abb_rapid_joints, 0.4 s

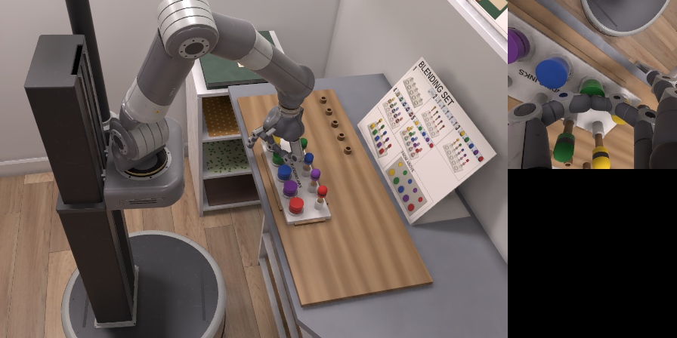R joints 51 21 66 129 -38 54 -111, 444 65 59, -3 4 -100, -62 79 4, 0, tips 0 -13 152, 30 90 178, 0 5 154, -30 89 178. Torso joints 695. Base. Camera 179 -943 1098, 13 67 -73, 99 -12 7
MoveAbsJ [50.7,21.5,65.7,128.6,-38.4,53.5,-111.1], vmax, fine, tool0;
g_MoveTo 0.0;
Set_thumb [0.0,-13.0,151.9];
Set_index [30.3,89.5,178.3];
Set_middle [0.0,5.3,154.0];
Set_ring [-30.3,89.3,178.2];
Set_torso [695.0];
Set_base [0.0,0.0,0.0];

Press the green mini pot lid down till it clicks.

MoveAbsJ [51.9,20.9,66.8,128.4,-37.4,54.5,-112.5], vmax, fine, tool0;
Set_thumb [0.0,2.4,145.8];
Set_index [30.3,94.7,175.8];
Set_middle [0.0,-18.8,139.4];
Set_ring [-30.3,94.6,176.6];
Set_torso [693.8];
